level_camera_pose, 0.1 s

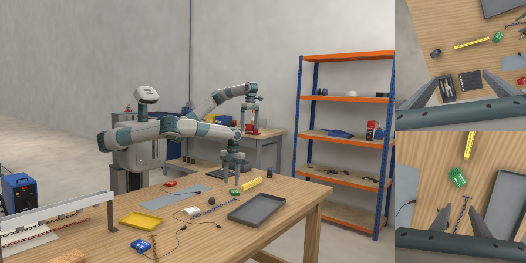R 190 500 1471, -1 100 1, 83 1 -56, 51. L 340 258 1824, 0 100 0, -73 0 -68, 128. Base. Camera 600, 0 15 99, 100 -1 0
R547625618499600501583501444051 L585565706500600500427500432128 B500500500

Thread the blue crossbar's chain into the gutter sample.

R554637617500600500576500435051
